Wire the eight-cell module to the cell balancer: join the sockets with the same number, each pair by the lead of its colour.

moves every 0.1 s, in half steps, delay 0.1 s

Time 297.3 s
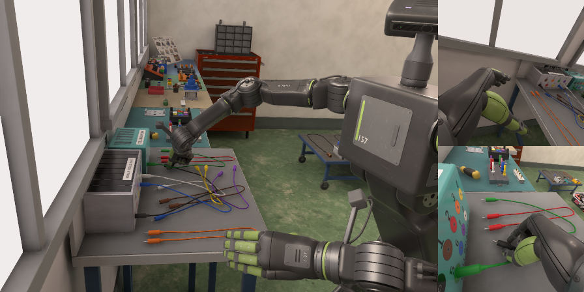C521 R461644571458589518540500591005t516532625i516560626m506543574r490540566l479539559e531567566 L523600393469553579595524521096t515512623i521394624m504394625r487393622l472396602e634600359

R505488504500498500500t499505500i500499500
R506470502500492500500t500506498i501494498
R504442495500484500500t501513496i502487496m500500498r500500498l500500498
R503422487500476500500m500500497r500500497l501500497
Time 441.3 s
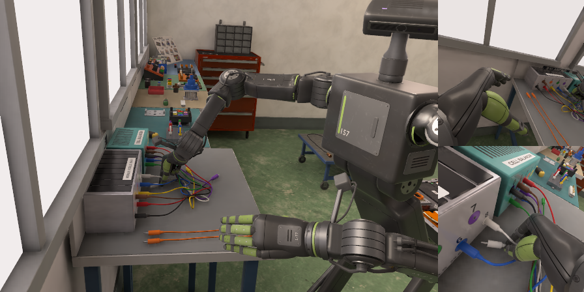C521 R458644534470595492474501597000t515540625i516553626m506544570r490540562l479539556e516562568 L521600405465553577594524526096t515512623i521394624m504394625r487393622l472396602e634600377

R521498484500536500500m500500497r500501498l500501498
R520498483500534500500
R516498487500528500500m500500498r500501498
R512498492500518500500l500500499
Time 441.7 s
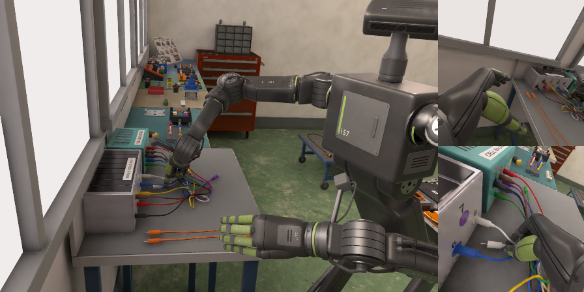C521 R462644531469595500501501600000t515540625i516553626m506544566r490541559l479541553e514564561 L521600405465553577594524526096t515512623i521394624m504394625r487393622l472396602e634600377

R507498495500510500500r500501499
hold
Rm500500501l500500501
Rm500500502r500500501
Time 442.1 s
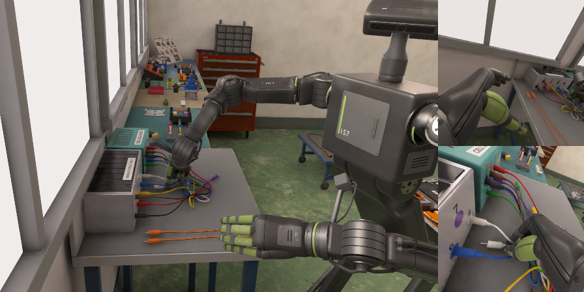C521 R463644530470595503510501599000t515540625i516553626m506544565r490542558l478541552e513565558 L521600405465553577594524526096t515512623i521394624m504394625r487393622l472396602e634600377

hold
Rt501505498i501495498m500500503r500500502l501500502
Rt501497499i500503499m500499505r500500504l501499504
Rt500492500i499508500m500500506r500499503l500500503
Rt500491500i499509500m500500505r500500502l500500503
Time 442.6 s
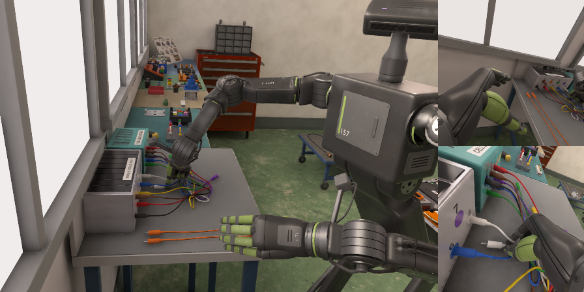C521 R463644530470595502510501600000t515540624i516554626m506544569r490541561l479540555e513565558 L521600405465553577594524526096t515512623i521394624m504394625r487393622l472396602e634600377

Rt500492500i499508500m500500502r500500502l500500502
Rt500494500i499505499m500500502
Ri499503499m500500501r500500502
Rr500500502l500499501
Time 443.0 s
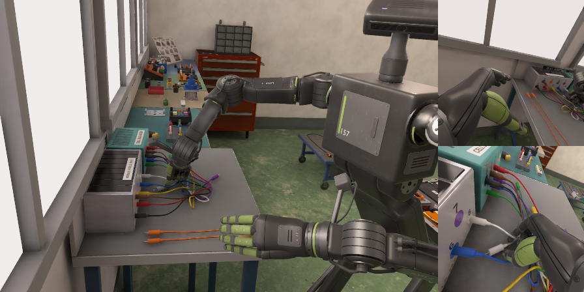C521 R463644530470595502510501600008t515530624i515563625m506544574r490541564l478540558e513565558 L521600405465553577594524526096t515512623i521394624m504394625r487393622l472396602e634600377

hold
R502494501t501500500r500499501
R502484501t501501500i500500501
R502474501502498501500i500499501
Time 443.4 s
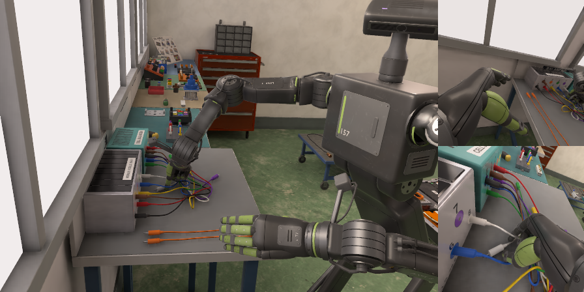C521 R463643530470595503510501600010t515529624i515565625m506544574r490541566l478539559e513565558 L521600405465553577594524526096t515512623i521394624m504394625r487393622l472396602e634600377

R502468501502492504500t500502500
R500468503499484507500i500497500
R497472503498478511500e505476525
R497478503498474514500i500497500
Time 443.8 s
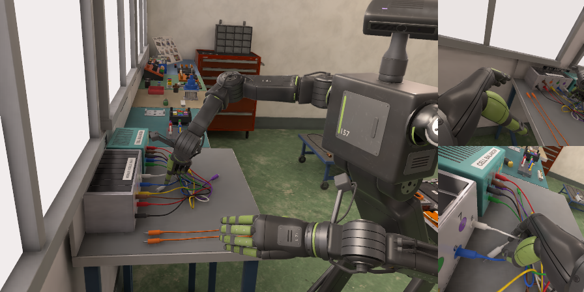C521 R463638530467594501504500600008t515531624i515564626m506544574r490540566l478539559e514561562 L521600405465553577594524526096t515512623i521394624m504394625r487393622l472396602e634600377

R499482502500472513500
R500484503500474513500
R500486500499480510500i500499499
R502490501499488507500
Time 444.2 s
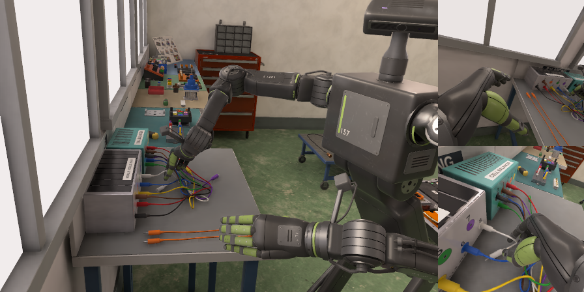C521 R462634530458591493484501599007t515531624i515562626m506544574r490540566l478539559e516558568 L521600405465553577594524526096t515512623i521394624m504394625r487393622l472396602e634600377

Ri500499499
hold
hold
hold
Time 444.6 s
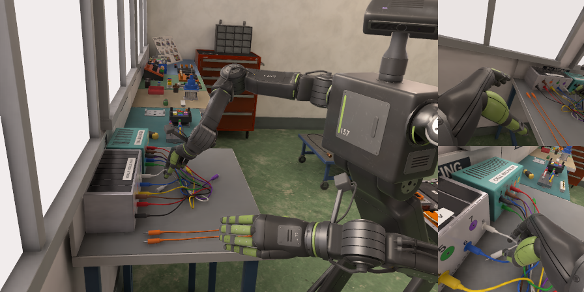C521 R461633530456589490479500598007t515531624i515562625m506544574r490540566l478539559e516557570 L521600405465553577594524526096t515512623i521394624m504394625r487393622l472396602e634600377

hold
R500496500
hold
R503496500500498500500
R503496500
hold
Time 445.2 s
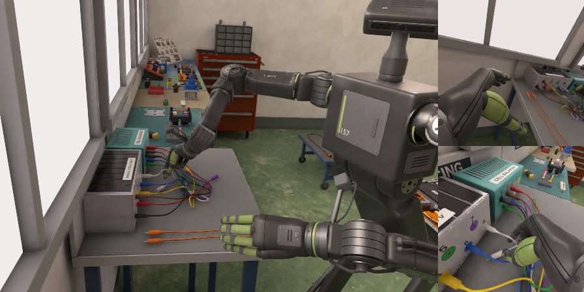C521 R461633530456589490478500598007t515531624i515562625m506544574r490540566l478539559e516557570 L521600405465553577594524526096t515512623i521394624m504394625r487393622l472396602e634600377

R502496504t500499500i500502500
R501494514
R499492526
R498492533
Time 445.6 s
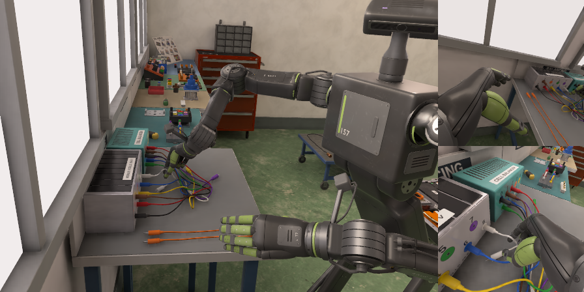C521 R461632531456589490478500598008t515530624i515563625m506544574r490540566l478539559e517557572 L521600405465553577594524526096t515512623i521394624m504394625r487393622l472396602e634600377

R498492533i499501500
R500496521
hold
hold
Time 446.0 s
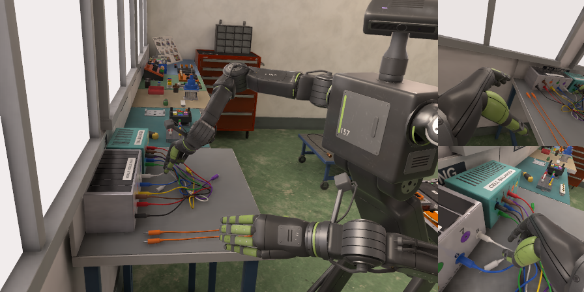C521 R461631537456589490478501598008t515530624i515564625m506544574r490540566l478539559e519556576 L521600405465553577594524526096t515512623i521394624m504394625r487393622l472396602e634600377

hold
R500496497500496500500
R498494496500490500500t500508498i501493498m500500499
R494494492500480500500t500501500i500498500m499500500
